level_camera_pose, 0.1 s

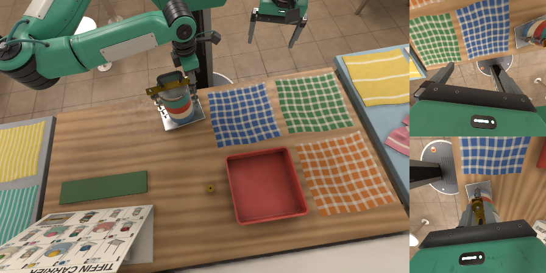R -83 534 433, 1 100 1, 31 0 -95, 26. L 171 433 470, -1 100 0, -98 -1 22, 110. Base. Camera 763, -6 93 36, 100 6 0
R479633358501600501531500405026 L543608367499600500402499522110 B500500500

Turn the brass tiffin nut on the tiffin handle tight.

R479633358500600501543501410022
